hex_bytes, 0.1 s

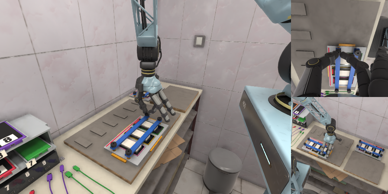R 13 368 618, 0 100 0, 85 0 -53, 3, tips 0 -15 175, 30 117 164, 0 11 177, -30 115 165. Camera 447, 0 43 90, 100 -1 0

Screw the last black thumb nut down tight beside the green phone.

8008008008047FB80BEC18008008008008008008008008008008147E9
